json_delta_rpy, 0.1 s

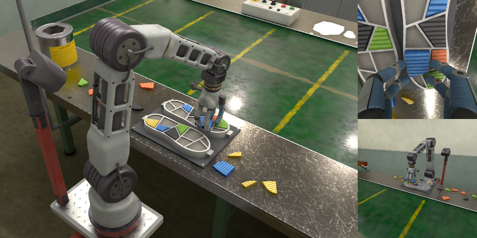R 717 -99 54, 0 0 -100, 100 -3 0, 49, tips 19 -32 147, 18 33 146, -18 24 145, -18 -25 145. Camera -170 -614 879, 63 46 -62, 60 -80 2

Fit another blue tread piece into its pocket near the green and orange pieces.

{"arm": {"position": {"x": -0.2, "y": -1.0, "z": 2.6}, "grip": 0.52, "thumb": {"thumb_x": 0.0, "thumb_y": -1.3, "thumb_z": 0.0}, "index": {"index_x": 0.0, "index_y": 1.5, "index_z": 0.0}, "middle": {"middle_x": 0.0, "middle_y": 4.0, "middle_z": 1.0}, "ring": {"ring_x": 0.0, "ring_y": -3.9, "ring_z": 0.5}}}
